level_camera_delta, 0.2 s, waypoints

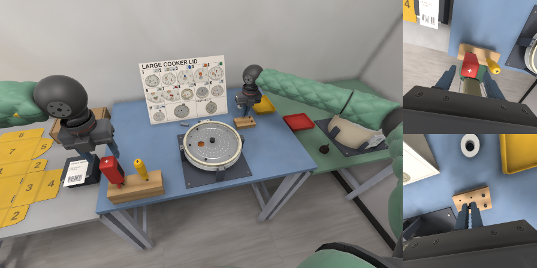R 218 618 696, 0 100 0, 99 0 16, 8. L -283 439 308, 0 100 0, 97 0 22, 62. Base. Head -10 48. Camera 689, 0 74 67, 100 0 0

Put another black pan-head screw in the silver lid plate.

R486460462500493500492 L500500500500500500500
